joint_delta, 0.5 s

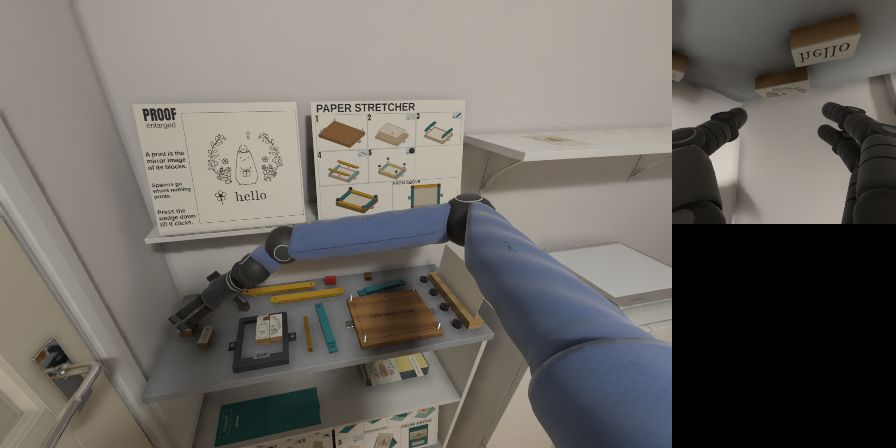R joints 86 28 -97 108 -30 -16 10, 787 207 78, 33 71 -62, -87 48 8, 89, tips 0 -57 177, 15 55 178, -15 55 178. Torso joints 596. Base. Head -16 28. Camera 145 -29 640, 85 -24 -47, -27 -96 0

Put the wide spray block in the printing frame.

R483496491491532492492501t500500500i500500500m500500500 B500500500
